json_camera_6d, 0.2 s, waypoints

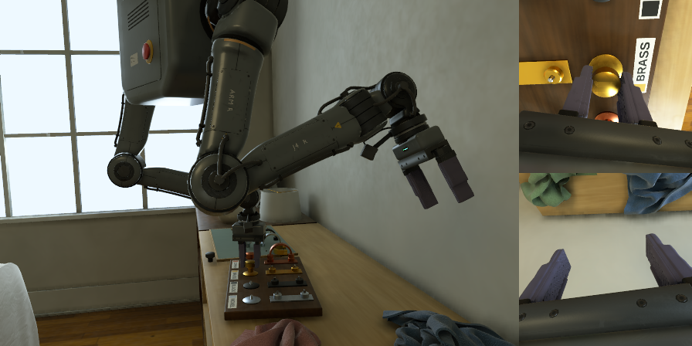R 333 44 722, 42 90 -11, -14 19 97, 94. L -28 275 1229, 3 99 10, -98 1 18, 33. Base. Camera 448, -3 -100 -9
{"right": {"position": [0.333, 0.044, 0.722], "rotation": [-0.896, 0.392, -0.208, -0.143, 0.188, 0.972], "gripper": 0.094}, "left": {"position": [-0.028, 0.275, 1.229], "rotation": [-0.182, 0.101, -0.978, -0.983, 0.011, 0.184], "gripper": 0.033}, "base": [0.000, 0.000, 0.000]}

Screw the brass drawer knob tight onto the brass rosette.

{"right": {"position": [0.332, 0.044, 0.722], "rotation": [-0.896, 0.392, -0.207, -0.145, 0.182, 0.973], "gripper": 0.094}, "left": {"position": [-0.028, 0.275, 1.228], "rotation": [-0.870, 0.073, -0.488, -0.493, -0.068, 0.867], "gripper": 0.024}, "base": [0.000, 0.000, 0.000]}
